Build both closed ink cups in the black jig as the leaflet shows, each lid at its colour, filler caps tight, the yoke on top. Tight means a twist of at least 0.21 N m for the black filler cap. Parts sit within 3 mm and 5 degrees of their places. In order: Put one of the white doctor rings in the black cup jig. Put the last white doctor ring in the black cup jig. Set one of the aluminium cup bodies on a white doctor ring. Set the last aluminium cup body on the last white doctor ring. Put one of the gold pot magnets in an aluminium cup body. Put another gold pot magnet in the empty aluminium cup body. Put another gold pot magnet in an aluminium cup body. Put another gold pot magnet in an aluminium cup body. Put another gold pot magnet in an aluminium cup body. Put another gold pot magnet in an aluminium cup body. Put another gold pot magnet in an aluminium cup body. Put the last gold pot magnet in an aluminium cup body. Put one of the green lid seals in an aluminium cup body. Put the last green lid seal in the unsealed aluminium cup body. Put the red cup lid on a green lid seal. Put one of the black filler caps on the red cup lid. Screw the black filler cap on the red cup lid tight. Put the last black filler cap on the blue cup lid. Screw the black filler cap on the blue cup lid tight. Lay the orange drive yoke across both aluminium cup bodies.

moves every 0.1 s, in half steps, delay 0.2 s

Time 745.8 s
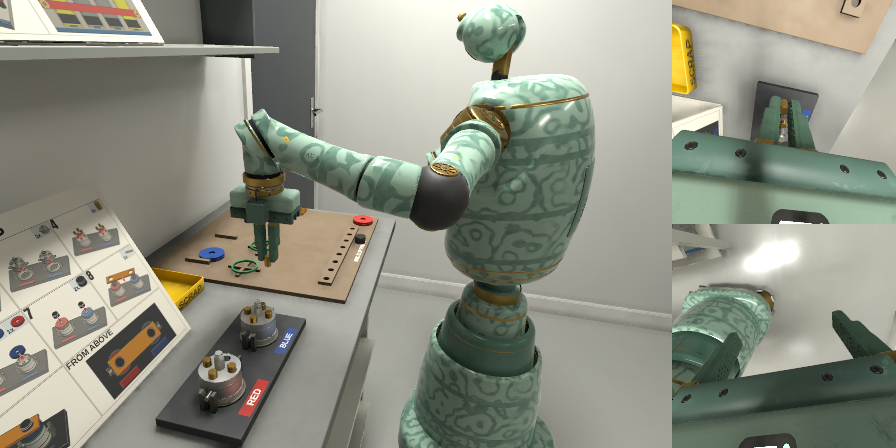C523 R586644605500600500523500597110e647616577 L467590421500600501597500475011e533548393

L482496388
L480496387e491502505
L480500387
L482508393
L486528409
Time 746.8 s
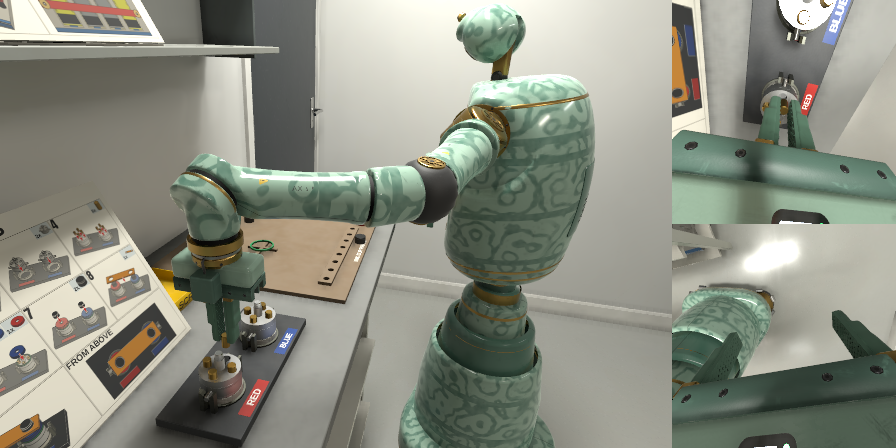C523 R586644605500600500523500597110e647616578 L460598376501600501597499475011e529547395

hold
hold
hold
L498500499
L498502499
L498504499
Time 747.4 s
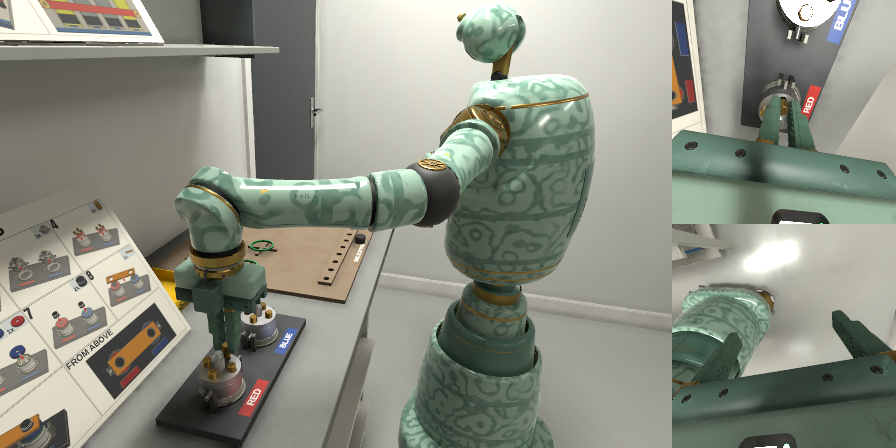C523 R586644605500600500523500597110e647616578 L460601375500600500597500475011e530547395

L500506500
L502510501
L502512501
L500512500
L500510500
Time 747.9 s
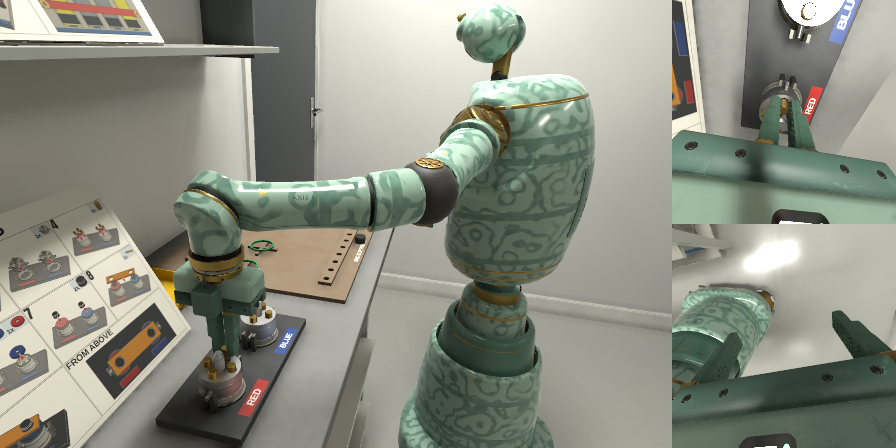C523 R586644605500600500523500597110e647616578 L459602375500600500597500475011e529547395

L500506500
L500504500
hold
hold
L503502499500500500512
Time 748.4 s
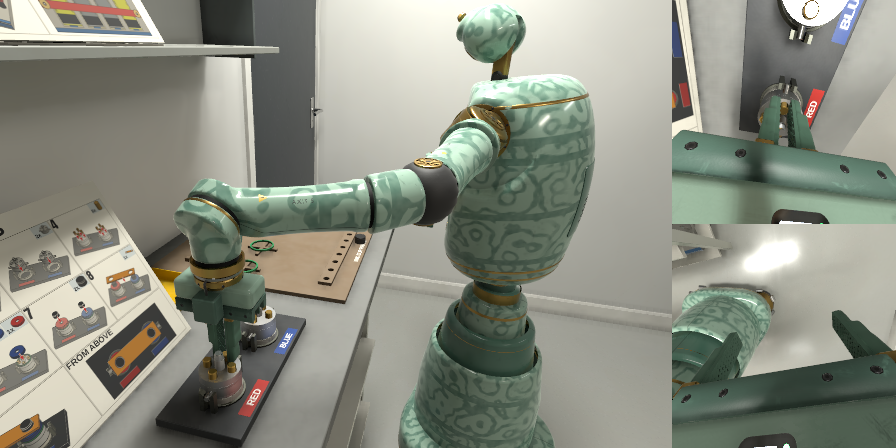C523 R586644605500600500523500597110e647616578 L459604375500600500597500475011e529547395

hold
hold
L500500500
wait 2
L500482500
L498464504
